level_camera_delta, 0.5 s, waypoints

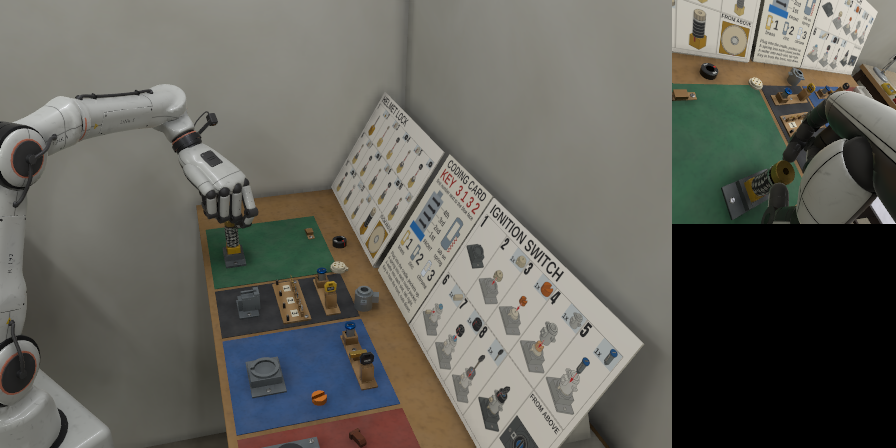R -245 714 1272, 2 100 -3, 81 -3 -59, 17, tips 24 38 155, 25 92 157, 9 62 93, -14 60 82, -31 58 74. Base. Camera 800, -1 49 87, 100 1 0

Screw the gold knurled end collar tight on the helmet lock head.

R502499501501400500499t500501500i500501500m499500512r500496509l501497510 B500500500
